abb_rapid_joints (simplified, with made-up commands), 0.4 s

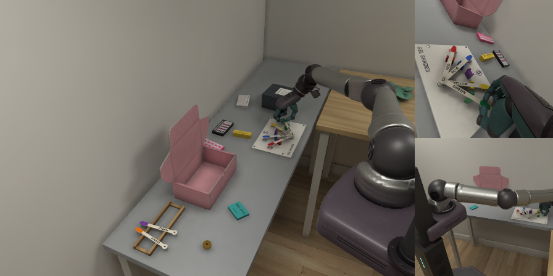R joints 61 97 78 34 -47 75 -88, 589 -354 22, -3 2 -100, 61 79 0, 2, tips 17 34 105, 18 59 108, 6 44 63, -10 43 56, -22 42 51. Torso joints 713. Base. Camera -85 689 840, 60 -53 -59, -69 -72 -5
MoveAbsJ [60.9,97.1,78.5,34.3,-46.5,74.8,-87.5], v10, fine, tool0;
g_MoveTo 2.5;
Set_thumb [17.0,34.3,105.4];
Set_index [18.1,59.2,108.4];
Set_middle [6.4,44.5,63.1];
Set_ring [-9.7,42.9,56.1];
Set_little [-22.1,42.1,50.9];
Set_torso [713.3];
Set_base [0.0,0.0,0.0];

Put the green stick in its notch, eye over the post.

g_MoveTo 2.4;
Set_thumb [17.0,33.5,105.4];
Set_index [18.1,60.8,108.4];
Set_ring [-9.9,42.3,56.0];
Set_little [-21.8,42.1,50.8];
Set_base [0.1,0.0,0.0];
